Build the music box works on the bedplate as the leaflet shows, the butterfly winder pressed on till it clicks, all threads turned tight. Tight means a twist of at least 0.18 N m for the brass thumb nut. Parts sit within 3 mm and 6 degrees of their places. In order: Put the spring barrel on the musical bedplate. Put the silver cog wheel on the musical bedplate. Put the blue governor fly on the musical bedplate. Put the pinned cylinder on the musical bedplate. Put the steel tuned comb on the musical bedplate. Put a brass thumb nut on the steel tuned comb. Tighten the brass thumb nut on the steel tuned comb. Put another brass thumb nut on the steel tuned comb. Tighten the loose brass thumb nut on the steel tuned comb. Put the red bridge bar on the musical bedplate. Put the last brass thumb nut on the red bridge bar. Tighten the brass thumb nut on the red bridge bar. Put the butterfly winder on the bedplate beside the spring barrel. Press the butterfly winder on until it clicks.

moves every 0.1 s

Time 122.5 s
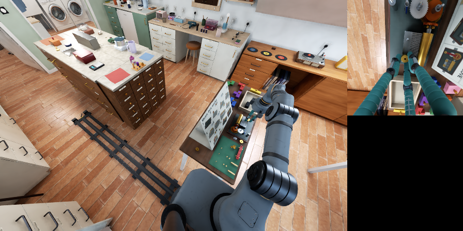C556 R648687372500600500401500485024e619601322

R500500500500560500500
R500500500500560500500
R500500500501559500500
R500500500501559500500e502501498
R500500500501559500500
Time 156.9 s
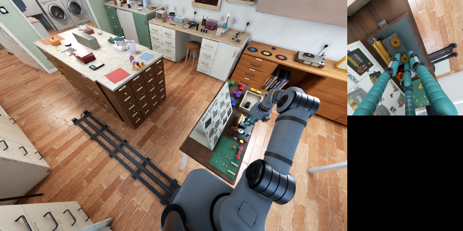C556 R640687361500600500597500475030e616581318

R500500500500446500500
R500500500500442500500
R500500500500441500500
R500500500500441500500
R500500500500441500500
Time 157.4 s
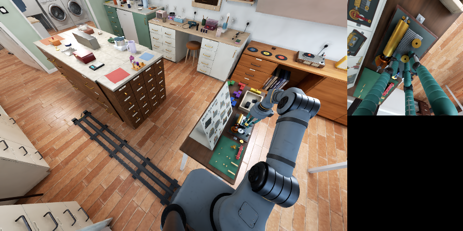C556 R640687361500600500568500573030e617582317

R500500500500441500500
R500500500500440500500
R500500501500441500500
R500500500500441500500
R500500500500441501500
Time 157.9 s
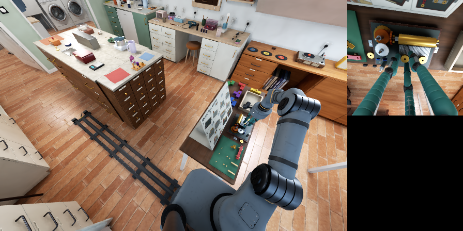C556 R640687361500600500465500594030e617582316

R500500500500441501500
R500500500500441500500e502504495
R500500500500441500500
R500500499500441500500
R500500500500441500500
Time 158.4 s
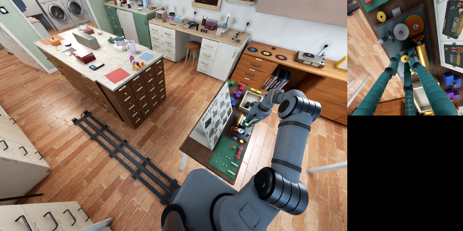C556 R640687361500600500401500511030e618584315

R500500500499441500500
R500500501499441500500
R500500500500441500500
R500500500500441500500
R500500499500440500500
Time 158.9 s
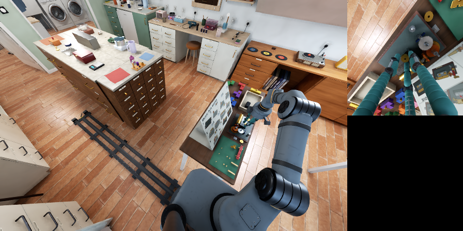C556 R640687361500600500445500417030e618584315

R500500500500441500500
R500500500500441500500
R500500500499442500500
R500500500499450500500
R500500501500464500491
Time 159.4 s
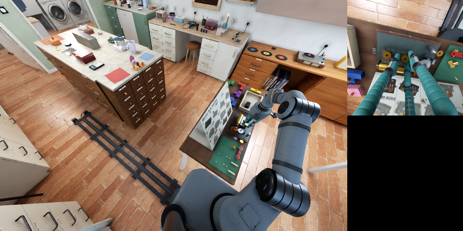C556 R640687361500600500540500408030e618585314

R500500500500493500500
R500500499500522500500
R500500500500543500500e501503498
R500500500500554500500
R500500500500559500495
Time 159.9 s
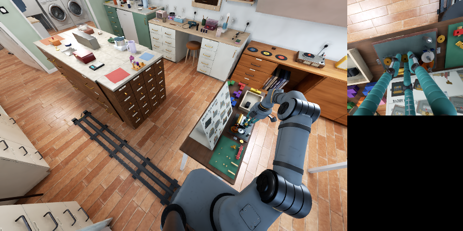C556 R640687361500600500482500402024e618586314

R500500500500560500500
R500500500500559500500
R500500500500559500500
R500500500500559500500
R500500500500559500500
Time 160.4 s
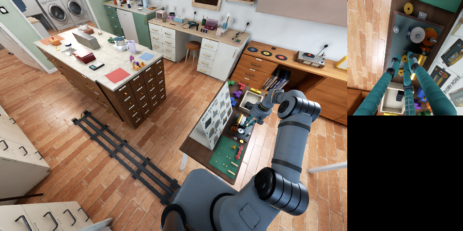C556 R640687361500600500404500472023e618584315

R500500500500559499500
R500500500500559499500
R500500500500560500500
R500500500500560500500
R500500500500559500500
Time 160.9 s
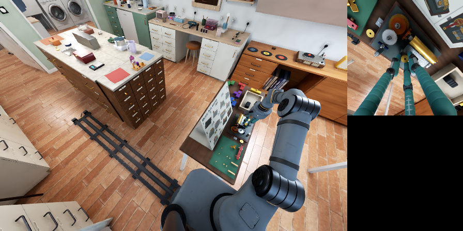C556 R640687361500600500431500572023e617583316

R500500500500559500500
R500500500500560500500e500499499
R500500500500559500500
R500500500500559500500
R500500500500559500500
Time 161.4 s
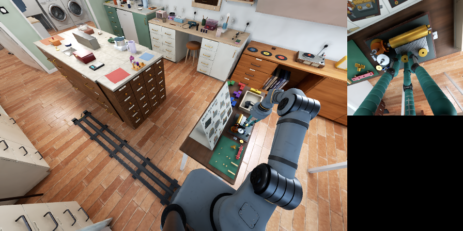C556 R640687361500600500533500594023e617583317

R500500500500560499500
R500500500500559499500
R500500500500558500500
R500500500500559500500
R500500500500559500500
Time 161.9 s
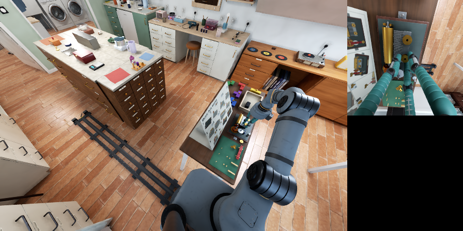C556 R640687361500600500599500513023e616581318

R500500500500558500500e499499500
R500500500500550500500
R500500500500538500500
R500500500500522500500
hold
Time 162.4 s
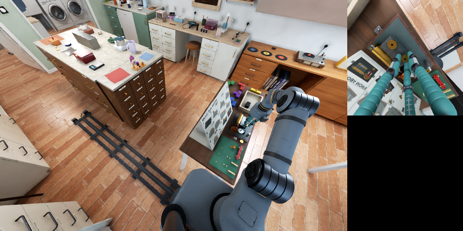C556 R640687361500600500585500447023e616581318

hold
hold
R500500500500485500510
R500500500500469500506
R500500500500455500500
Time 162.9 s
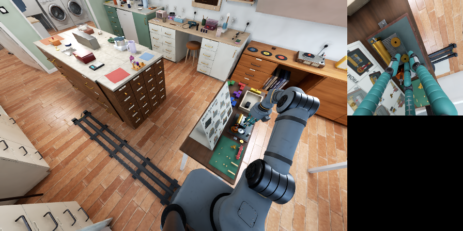C556 R640687361500600500597500475030e616581318

R500500500500446500500
R500500500500442500500
R500500500500441500500
R500500500500441500500
R500500500500441500500
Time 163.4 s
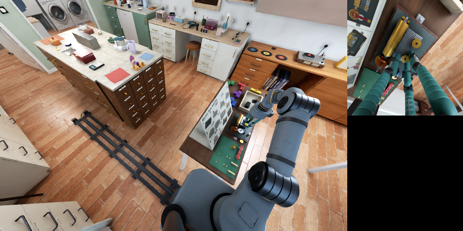C556 R640687361500600500568500574030e616582317

R500500500500441500500
R500500500500441500500
R500500500500441501500
R500500500500440501500e503504496
R500500500500441500500
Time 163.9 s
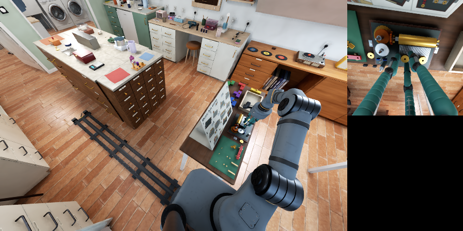C556 R640687361500600500465500594030e617583316

R500500500500441500500
R500500500500441500500
R500500500500441500500
R500500500500440500500
R500500500499440500500
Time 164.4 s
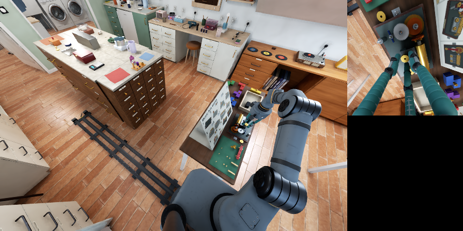C556 R640687361500600500401500511030e618583315

R500500500499441500500
R500500501500441500500
R500500500500441501500
R500500499500441500500
R500500500500441500500
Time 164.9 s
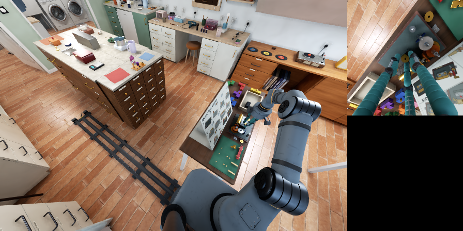C556 R640687361500600500445500417030e618584315

R499500500500441500500
R500500500500441500500e502505497
R500500500500442500500
R501500500500451500500
R500500500500464500491
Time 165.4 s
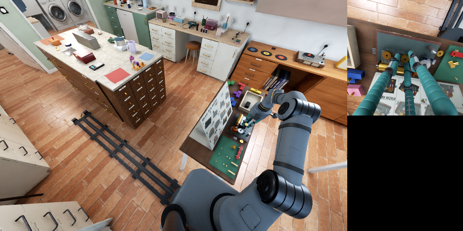C556 R640687361500600500539500408030e618585314

R499500501500493500500
R500500500500522500500
R500500500500543500500
R500500500500554500500
R500500500500559500495
